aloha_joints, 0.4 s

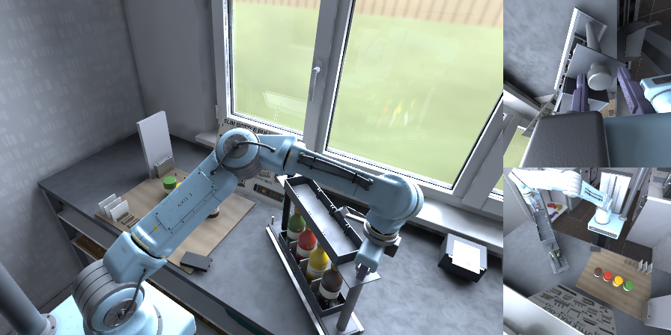R joints 14 56 -75 79 20 104 -27, 429 -437 313, -3 2 -100, -100 3 3, 41. Torso joints 587. Base. Camera -81 -438 886, 69 43 -58, 54 -84 1
[0.247, 0.984, -1.313, 1.374, 0.352, 1.807, -0.468, 0.57, 0.587, 0.000, 0.000, 0.000]

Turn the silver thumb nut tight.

[0.253, 0.814, -1.079, 1.466, 0.238, 1.545, -1.166, 0.57, 0.588, 0.000, 0.000, 0.000]
